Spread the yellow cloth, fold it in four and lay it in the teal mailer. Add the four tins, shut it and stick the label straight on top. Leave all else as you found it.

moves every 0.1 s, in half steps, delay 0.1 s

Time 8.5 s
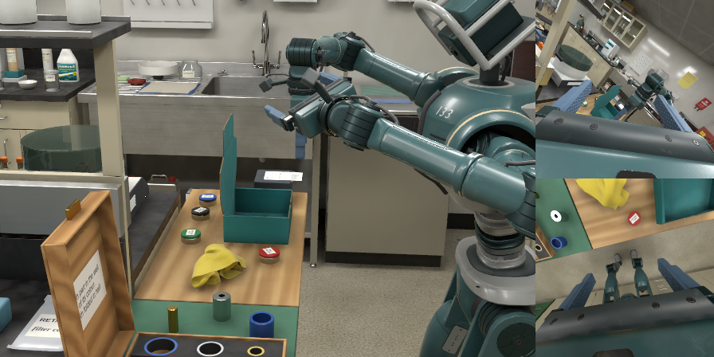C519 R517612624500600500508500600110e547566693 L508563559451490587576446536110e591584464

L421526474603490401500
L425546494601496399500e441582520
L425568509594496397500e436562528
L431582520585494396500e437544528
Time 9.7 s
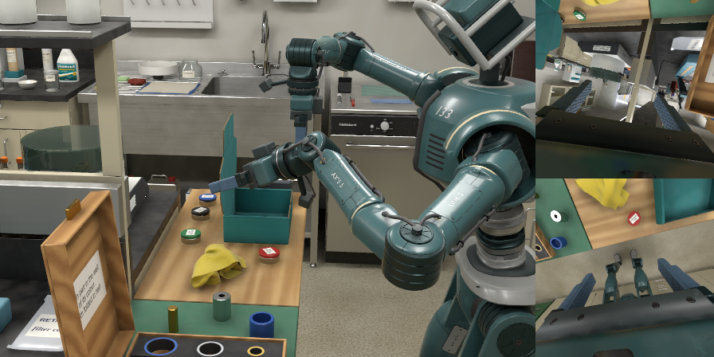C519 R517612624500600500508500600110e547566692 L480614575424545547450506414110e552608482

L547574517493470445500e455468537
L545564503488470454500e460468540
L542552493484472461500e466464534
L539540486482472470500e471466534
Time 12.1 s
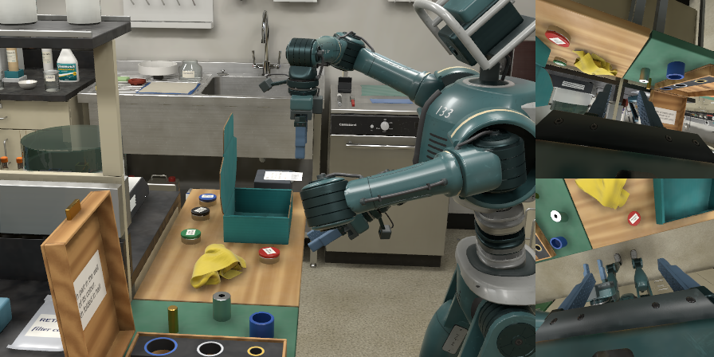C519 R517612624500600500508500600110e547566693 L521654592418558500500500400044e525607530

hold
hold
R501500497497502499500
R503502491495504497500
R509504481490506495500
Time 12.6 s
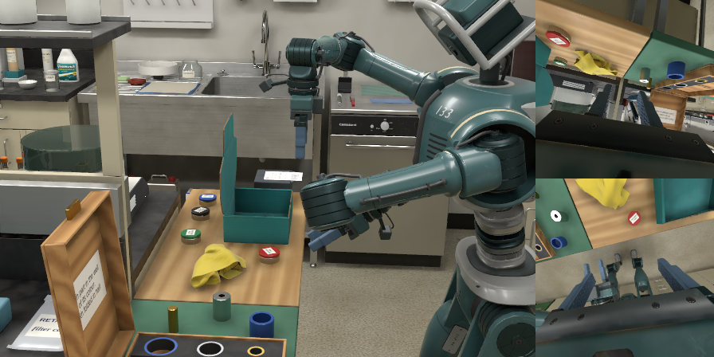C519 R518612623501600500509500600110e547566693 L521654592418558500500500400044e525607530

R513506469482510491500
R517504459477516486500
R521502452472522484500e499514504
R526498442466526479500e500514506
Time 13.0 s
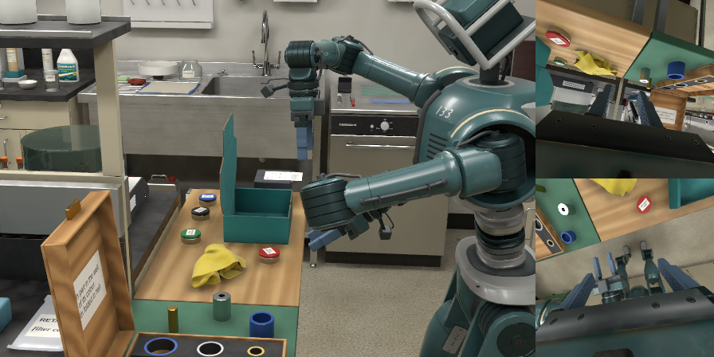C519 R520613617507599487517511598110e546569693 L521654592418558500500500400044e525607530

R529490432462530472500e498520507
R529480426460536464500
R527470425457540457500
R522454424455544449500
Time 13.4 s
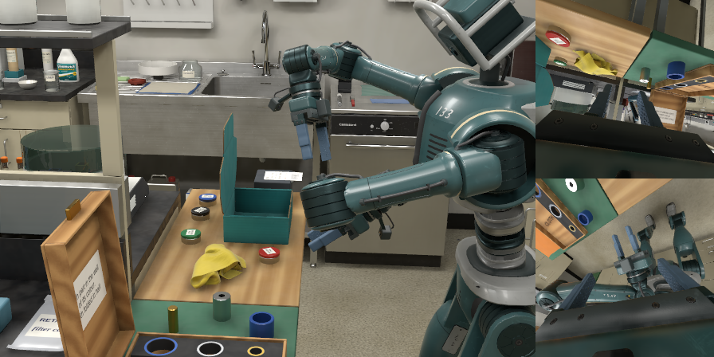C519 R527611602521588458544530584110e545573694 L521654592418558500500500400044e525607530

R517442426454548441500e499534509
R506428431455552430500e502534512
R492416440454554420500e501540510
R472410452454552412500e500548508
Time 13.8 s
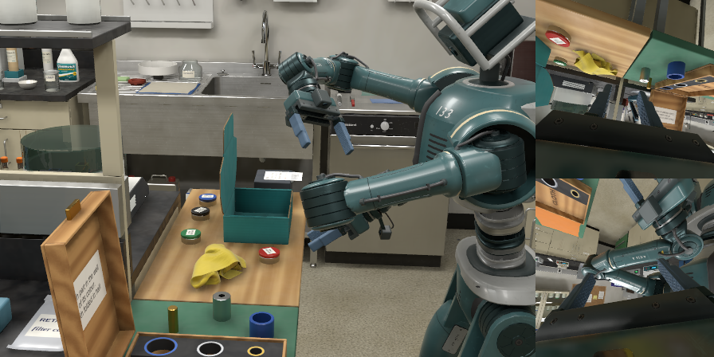C519 R530598586531555422584523550110e545581696 L521654592418558500500500400044e525607530

R453408469454552401500e502550508
R431410486453550391500e505546511
R410422507454548385500e510548513
R393440525454544378500
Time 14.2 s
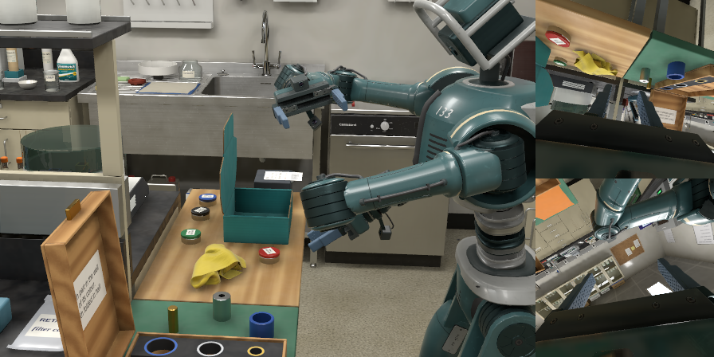C519 R520578578516505401592463514110e545591698 L521654592418558500500500400044e525608530

R382462539453540376500
R381490548452536374500
R392510550451532377500
R408532548454528380500
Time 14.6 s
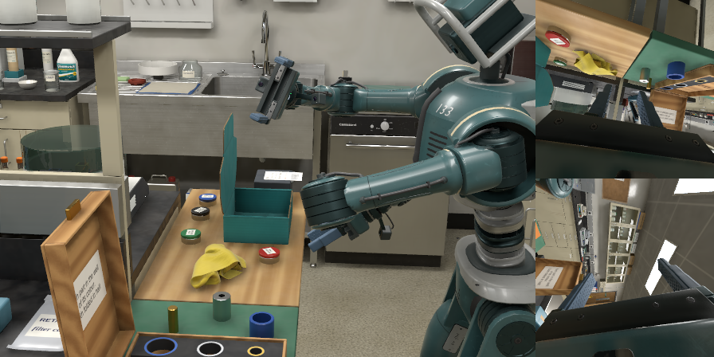C519 R495570586472475407527405517110e548600700 L521654592418558500500500400044e525607530

R428550544457526383500
R449568537460524385500
R468584531463524388500e501502502
R486598528468526391500e502500506
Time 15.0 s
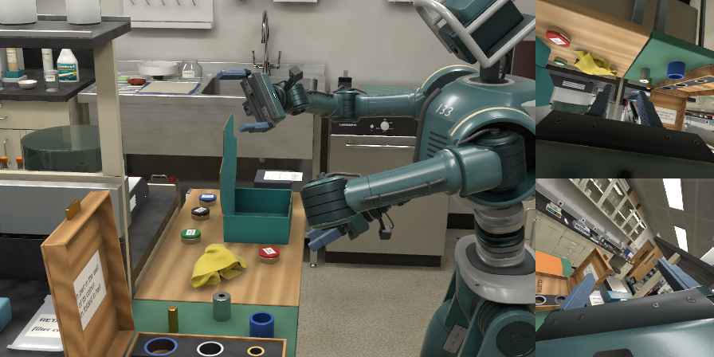C519 R478580595436491424451428549110e549604701 L521654592418558500500500400044e525607530

R505608528474530395500e500502500
R518616532479534398500e503504503
R529624539484538400500e503504503
R535626546489544403500e501500502
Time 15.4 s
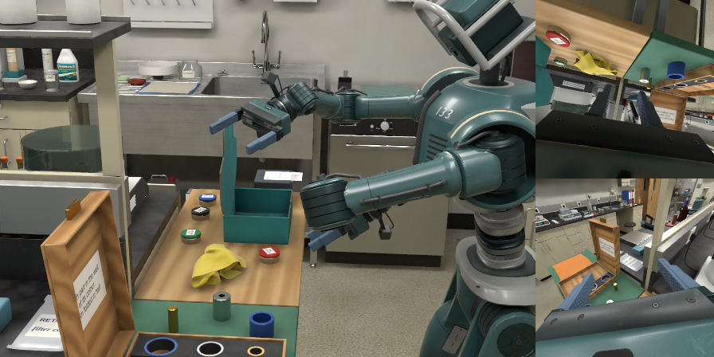C519 R479604602429534438432493573110e550605702 L521653592418558500500500400044e525607530

R538624553493548410500
R539614559498552421500e499500498
R542602562505554427500
R545588563507552435500
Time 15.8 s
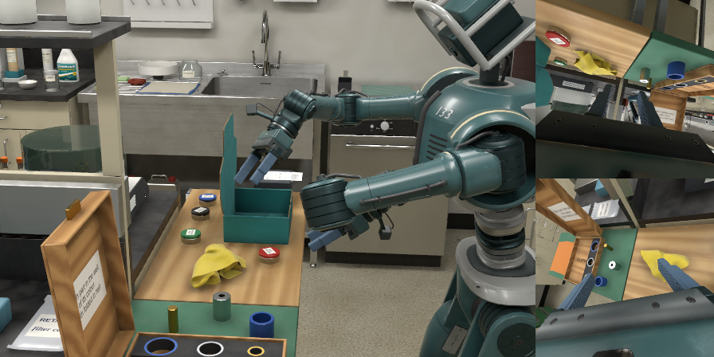C519 R488631614447574458473532591110e550606702 L521654592418558500500500400044e525607530

R548576558510550445500
R546562555512546452500
R547550548514542458500e497498497
R543540543514538464500
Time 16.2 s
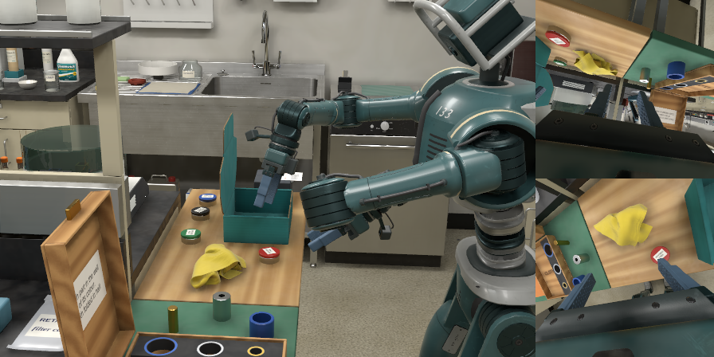C519 R498648627473594481523526594110e551608702 L521654592418558500500500400044e525607530

R537530537512532471500
R532522530511526476500
R527516525511520480500
R520510517508514487500
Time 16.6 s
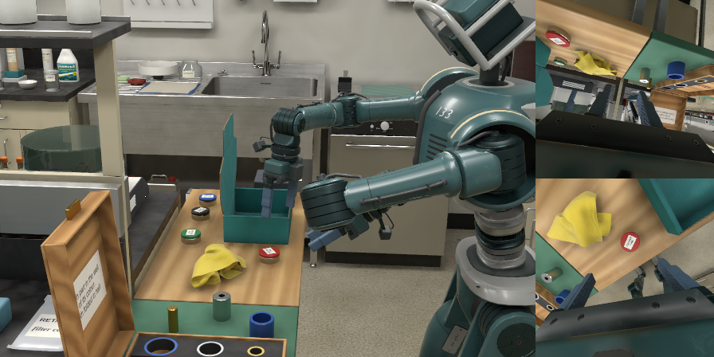C519 R506655636493600495551508586110e551608702 L521654592418558500500500400044e525607530

R512506511506510492500
R506504506
hold
hold
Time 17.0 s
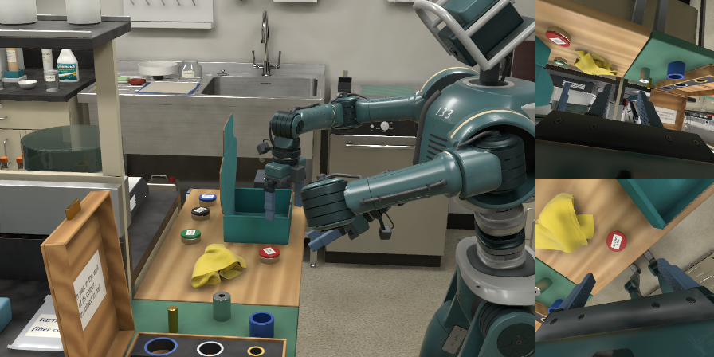C519 R510656638500600500558500582110e551608702 L521654592418558500500500400044e525607530

hold
R490524501500500500468
R480550504
R476560505
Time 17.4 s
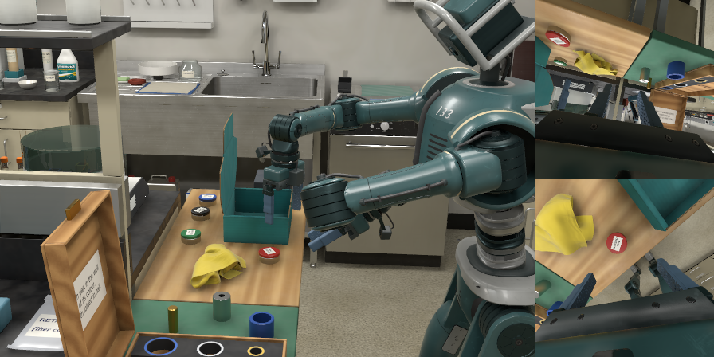C519 R508660639500600500558500582103e551609701 L521654592418558500500500400044e525607530

R476560505
R476560505
R477560507
R481556506e498516488
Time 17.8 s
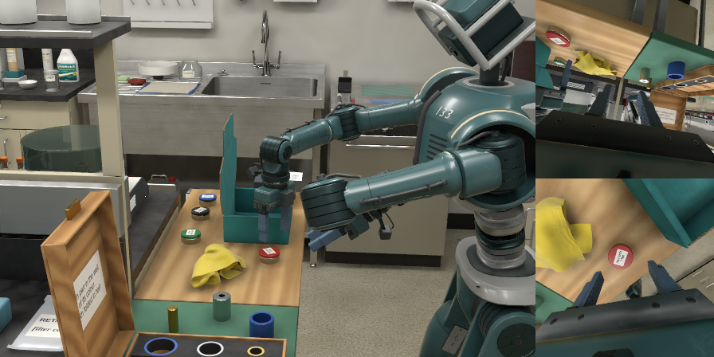C519 R503674640500600500558500582078e551614699 L521654592418558500500500400044e525607530

R485552505e499514490
R490544503e499516490
R498536501e503514495
R499520498
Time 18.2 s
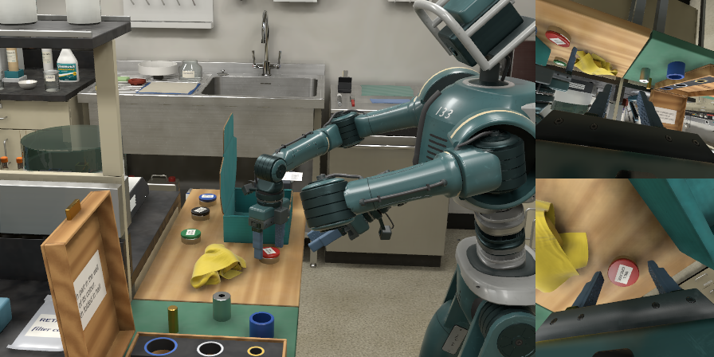C519 R500685641500600500557500582078e550618696 L521654592418558500500500400044e525607530

R500506500500500500500
hold
R500500500500500500462
R500500500
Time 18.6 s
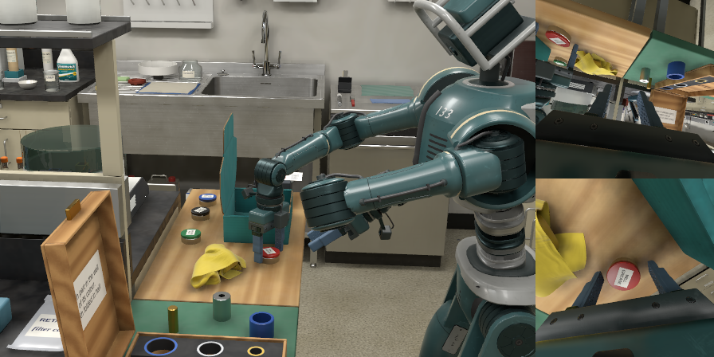C519 R500686641500600500557500582077e551619696 L521654592418558500500500400044e525607530

hold
hold
hold
hold
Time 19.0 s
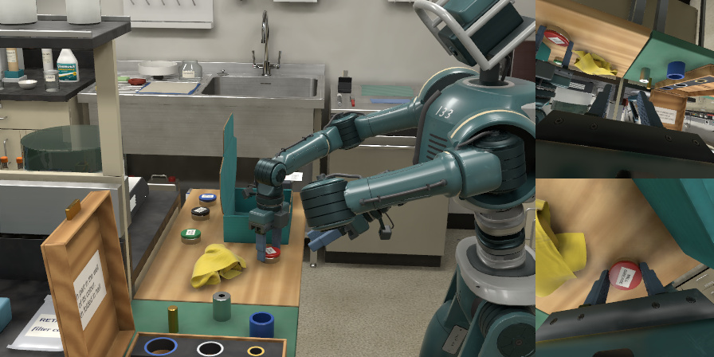C519 R500686641500600500557500582052e551619696 L521654592418558500500500400044e525607530

R500498500
R500484500
R500470500
R500466500
R500468500
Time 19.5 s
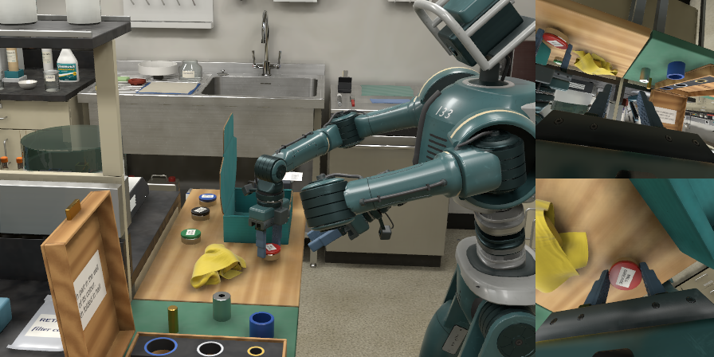C519 R500683641500600500557500582052e550618696 L521654592418558500500500400044e525607530

R500480500
hold
hold
R516490516500514500500
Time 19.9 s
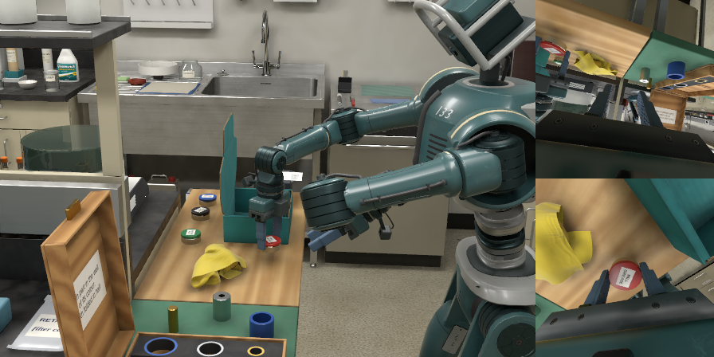C519 R500679641500600500557500582052e550616697 L521654592418558500500500400044e525607530

R532484534500526500500
R541494544500532500500
R541512544499530498500
R527526532499520498500
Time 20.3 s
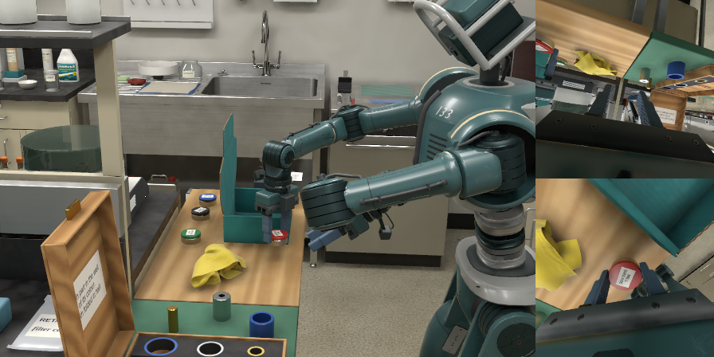C519 R506677647500600500570500571052e555616704 L521654592418558500500500400044e525607530

R511532515500510500500
R503534503
R500534500500500500511
R500522500
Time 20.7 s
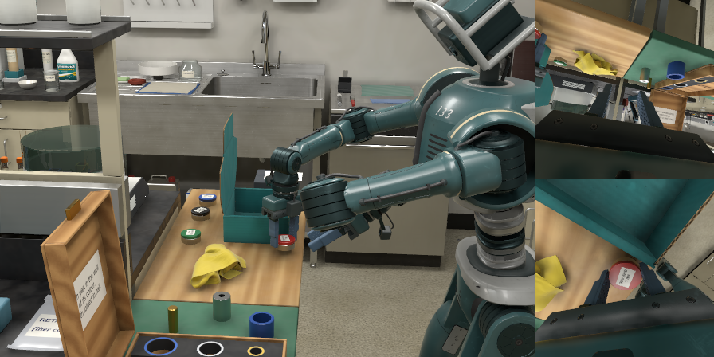C519 R510683651500600500577500564052e560619707 L521654592418558500500500400044e525607530

hold
hold
hold
hold
R500488500e497488503
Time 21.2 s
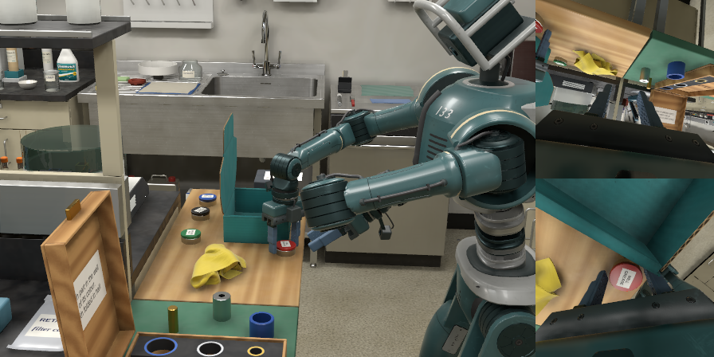C519 R510686651500600500577500564063e560620707 L521654592418558500500500400044e525607530

R500474500
R500456500
R499446498500498500478
R494460487502484506500
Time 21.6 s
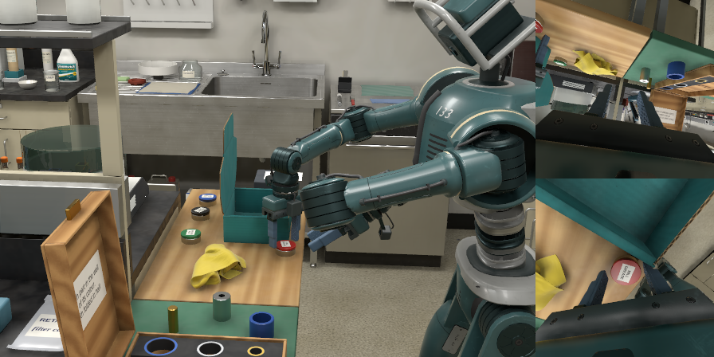C519 R510681651500600500577500564063e559617708 L521654592418558500500500400044e525607530

R488482474504466513500
R479490465504450520500
R469488461505438524500
R461488464506432527500e487488492
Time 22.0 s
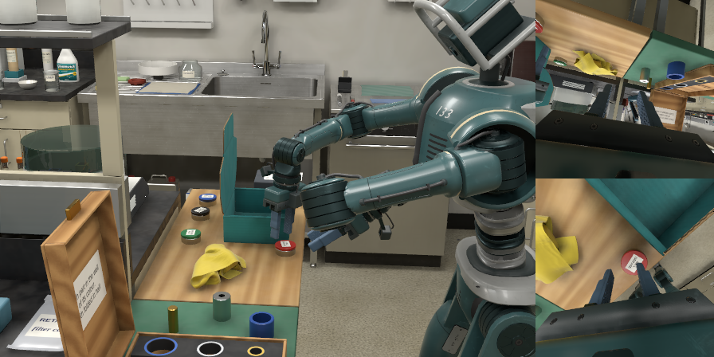C519 R507675646491600501559505581041e557615706 L521654592418558500500500400044e525607530

R454492474506430527500e491486497
R447494483505430528500e499492503
R440500487505430528500e501494504
R433506487506430527500
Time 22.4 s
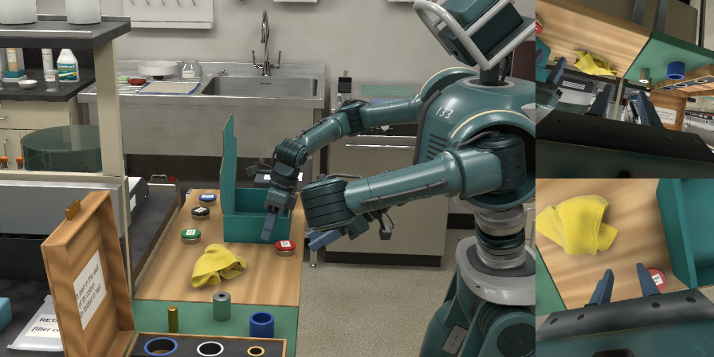C519 R497673640472596494508509599041e555613705 L521654592418558500500500400044e525607530

R435512485506434527500
R445516486505448522500
R463518490503462516500
R482510495502480508500
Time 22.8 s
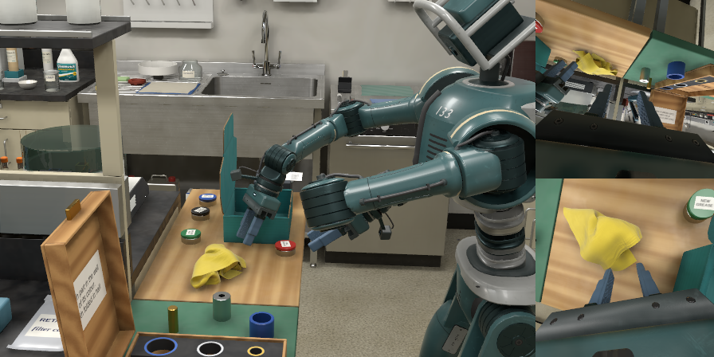C519 R483675637460590481460502592041e554613704 L521654592418558500500500400044e525607530

R495504497501494502500
hold
hold
R499518503
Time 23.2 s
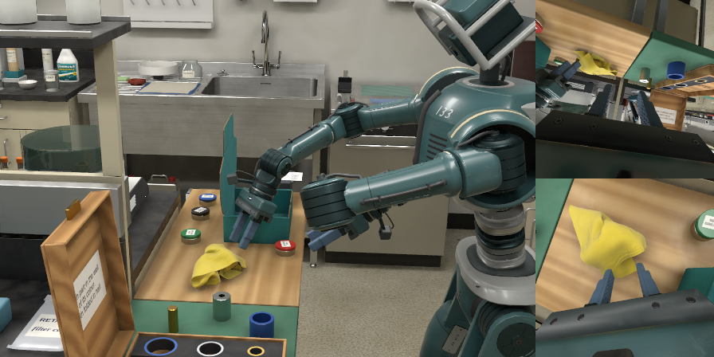C519 R481677636459588477452500587041e554614703 L521654592418558500500500400044e525607530

R497536503
R496540501
R496530501
R498518501
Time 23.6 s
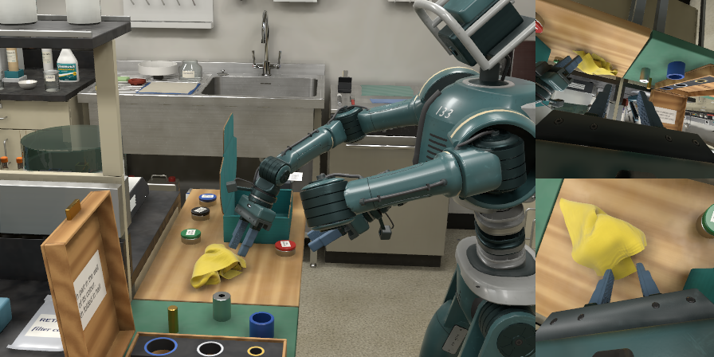C519 R480683636459588477452500588041e554617702 L521654592418558500500500400044e525607530

hold
R500500500
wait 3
R498502501
R497504499
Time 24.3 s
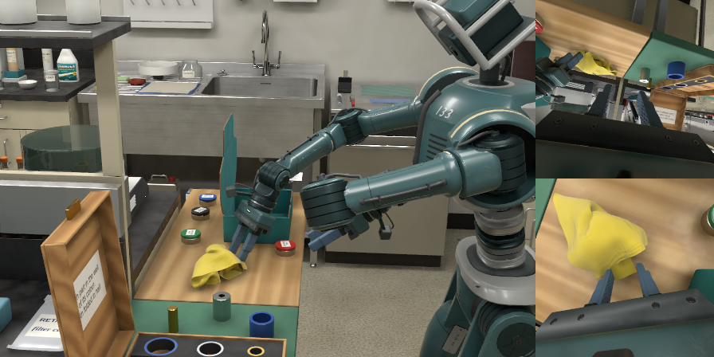C519 R480685636459588477452500588041e554618701 L521654592418558500500500400044e525607530

hold
hold
R500502500501500502491
hold
